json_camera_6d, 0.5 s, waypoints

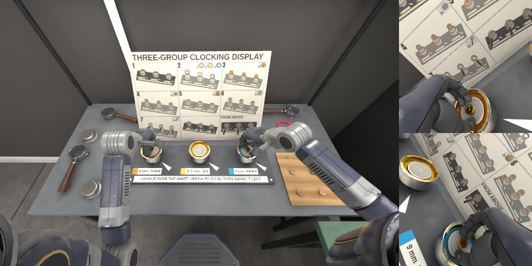R 200 65 693, 2 61 79, -49 -68 54, 27, tips 15 26 124, 24 68 126, 6 67 125, -10 40 65, -22 39 57. L -201 64 694, 0 61 79, -4 79 -61, 26, tips 14 -26 124, 24 -68 125, 6 -67 125, -10 -40 64, -21 -39 58. Base. Head 0 53. Camera 659, 0 -60 -80
{"right": {"position": [0.200, 0.065, 0.693], "rotation": [-0.870, 0.402, -0.286, -0.493, -0.685, 0.537], "gripper": 0.027, "thumb": [0.015, 0.026, 0.124], "index": [0.024, 0.068, 0.126], "middle": [0.006, 0.067, 0.125], "ring": [-0.010, 0.040, 0.065], "little": [-0.022, 0.039, 0.057]}, "left": {"position": [-0.201, 0.064, 0.694], "rotation": [0.999, 0.032, -0.028, -0.043, 0.794, -0.606], "gripper": 0.026, "thumb": [0.014, -0.026, 0.124], "index": [0.024, -0.068, 0.125], "middle": [0.006, -0.067, 0.125], "ring": [-0.010, -0.040, 0.064], "little": [-0.021, -0.039, 0.058]}, "base": [0.000, 0.000, 0.000], "head": [0.000, 0.925]}

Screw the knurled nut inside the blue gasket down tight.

{"right": {"position": [0.201, 0.063, 0.693], "rotation": [-0.128, 0.795, -0.592, -0.992, -0.096, 0.084], "gripper": 0.017, "thumb": [0.015, 0.031, 0.124], "index": [0.024, 0.062, 0.126], "middle": [0.006, 0.062, 0.125], "ring": [-0.010, 0.040, 0.065], "little": [-0.021, 0.039, 0.060]}, "left": {"position": [-0.200, 0.064, 0.695], "rotation": [0.696, -0.577, 0.428, 0.718, 0.554, -0.421], "gripper": 0.018, "thumb": [0.015, -0.030, 0.124], "index": [0.024, -0.063, 0.125], "middle": [0.006, -0.062, 0.125], "ring": [-0.010, -0.040, 0.066], "little": [-0.021, -0.039, 0.059]}, "base": [0.000, 0.000, 0.000], "head": [0.000, 0.925]}
